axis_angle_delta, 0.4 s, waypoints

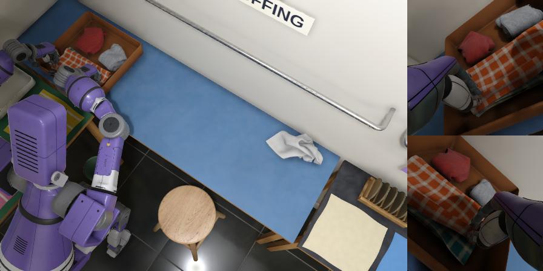R 572 224 832, -3 1 -100, 100 7 -3, 0, tips 17 42 123, 22 57 125, 3 56 126, -13 55 123. L 570 424 835, -4 1 -100, -100 1 4, 0, tips 15 -42 123, 20 -55 126, 5 -55 125, -13 -55 123. Base. Camera 156 -570 2126, 31 16 -93, 49 -87 1

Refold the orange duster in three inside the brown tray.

right position: -0.2 0.1 0.0; rotation: -0.08 -0.35 -0.93 2.0; gripper: 3.2; thumb: -0.2 -1.8 0.2; index: -0.1 1.3 0.0; middle: 0.1 1.4 -0.1; ring: 0.1 1.5 -0.1
left position: 0.5 0.0 0.0; rotation: -0.43 -0.52 -0.74 1.0; gripper: 3.2; thumb: 0.0 1.8 0.1; index: 0.1 -1.5 -0.1; middle: -0.1 -1.6 0.0; ring: 0.1 -1.5 -0.1
base: 0.0 0.0 0.0
